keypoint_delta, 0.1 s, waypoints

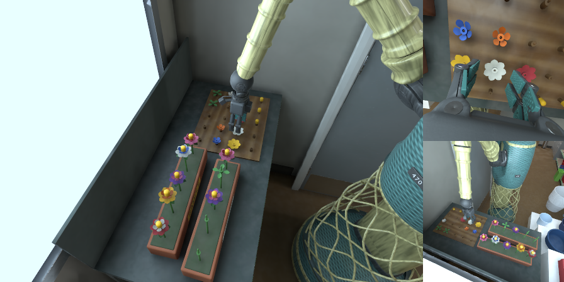R 101 823 769, -1 100 0, 38 0 93, 65. Base. Camera 912, -1 78 63, 100 2 0

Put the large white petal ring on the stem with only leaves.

R501519503500499502499499502 B500500500
